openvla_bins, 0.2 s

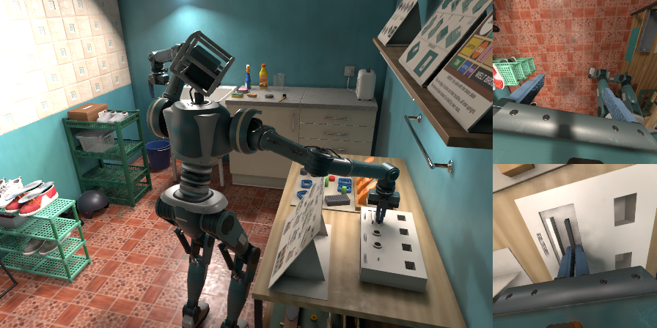R 530 218 1369, 1 90 44, 96 11 -26, 5. L -464 -364 1871, 2 90 43, 87 19 -45, 110. Base. Camera 870, -3 -90 -43

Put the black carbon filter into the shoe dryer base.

128 128 128 128 128 128 46 128 128 128 128 128 128 255 128 128 128
